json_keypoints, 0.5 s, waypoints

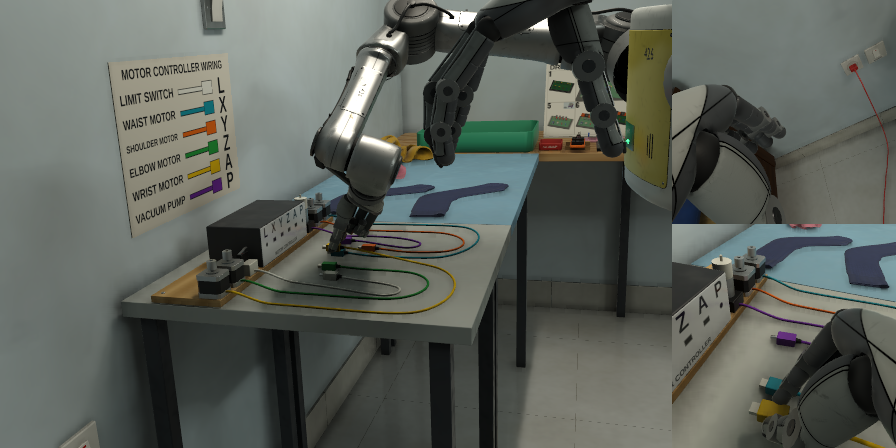R 620 -141 39, 49 -11 -87, -23 -97 0, 3, tips 16 35 134, 17 61 136, 7 47 74, -11 44 65. L 371 564 320, 0 0 -100, -100 0 0, 104, tips 9 10 133, 25 -112 135, 7 -113 135, -11 -113 131. Base. Camera 443 1111 403, 14 -96 -25, -99 -12 -6
{"right": {"points": [561.7, -128.2, 143.1, 622.7, -130.4, 39.2, 617.6, -152.5, 39.1], "thumb": [16.1, 35.4, 134.1], "index": [17.1, 61.4, 135.6], "middle": [6.9, 47.0, 73.7], "ring": [-10.7, 43.7, 65.0]}, "left": {"points": [371.0, 563.9, 440.2, 308.9, 563.7, 320.3, 432.6, 563.7, 320.0], "thumb": [8.8, 9.9, 133.1], "index": [24.9, -112.5, 134.8], "middle": [6.5, -112.6, 135.3], "ring": [-11.3, -113.3, 131.3]}, "base": [0.0, 0.0, 0.000]}

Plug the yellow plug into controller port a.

{"right": {"points": [602.4, -194.8, 164.0, 663.0, -198.7, 60.0, 658.4, -218.1, 60.0], "thumb": [17.0, 48.3, 130.2], "index": [19.2, 47.6, 130.5], "middle": [6.9, 47.1, 68.8], "ring": [-10.7, 45.2, 60.9]}, "left": {"points": [370.6, 563.4, 440.3, 308.7, 563.3, 320.3, 432.4, 563.3, 320.3]}, "base": [0.0, 0.1, 0.000]}
